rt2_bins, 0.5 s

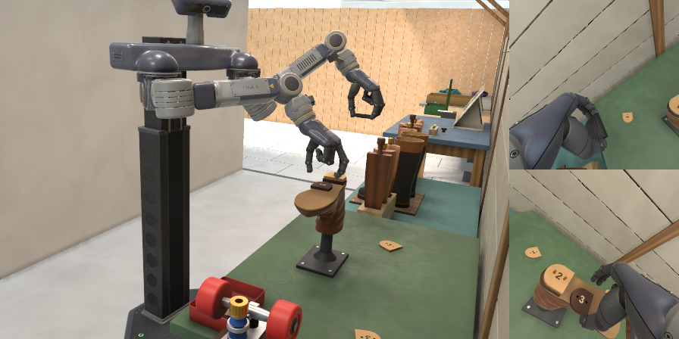R 591 -104 284, 1 0 -100, 99 12 1, 63, tips 15 7 124, 24 86 126, 7 86 125, -10 40 66, -21 39 59. L 578 168 405, 1 0 -100, -99 -12 -1, 45, tips 16 -17 124, 23 -76 125, 6 -76 125, -10 -43 56, -22 -42 51. Base. Camera 1061 -1119 599, -54 79 -28, 82 57 4

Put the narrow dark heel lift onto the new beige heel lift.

0 127 126 119 128 126 129 86 128 128 128 128 128 128 128 128 128 128 128 128 128 128 128 128 128 128 128 128 128 176 128 128 128 128 128 128 128 128 128 128 128 128 128 128 128 128 128 128
